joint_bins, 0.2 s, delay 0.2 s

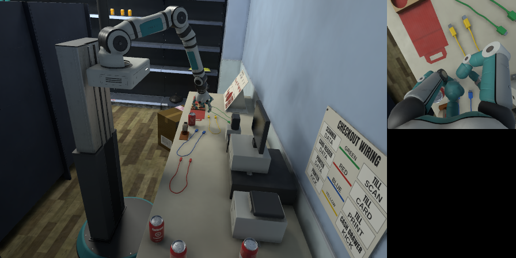R joints -45 66 89 68 10 56, 476 477 120, 13 36 -92, 26 -91 -32, 51, tips 0 26 107, 25 -8 108, 29 40 147, 16 -20 76, -46 -16 147. Torso joints 981. Base. Camera 509 -1084 760, -5 88 -46, 99 9 5

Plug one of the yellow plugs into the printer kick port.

136 139 113 144 150 87 87 128 128 128 128 128 128 128 128 128 128 128 128 128 128 128 128 128 128 128
